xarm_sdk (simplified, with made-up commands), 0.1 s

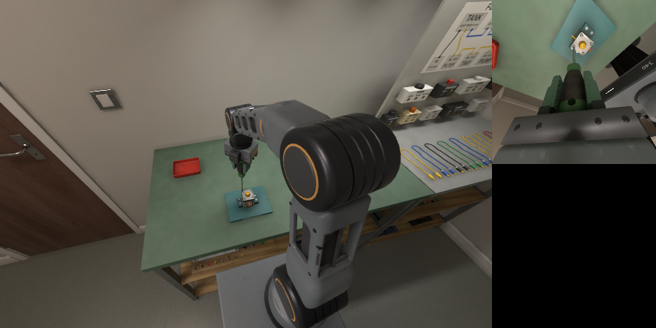R 445 47 236, -1 0 -100, -69 -72 0, 31. Base. Head -15 47. Camera 17 146 714, 66 -18 -73, -26 -97 0
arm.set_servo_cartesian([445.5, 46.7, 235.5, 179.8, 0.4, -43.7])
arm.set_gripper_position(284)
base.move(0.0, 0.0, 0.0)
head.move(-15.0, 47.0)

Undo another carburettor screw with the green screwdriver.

arm.set_servo_cartesian([445.9, 46.7, 235.5, 179.6, 0.2, -73.3])
arm.set_gripper_position(210)
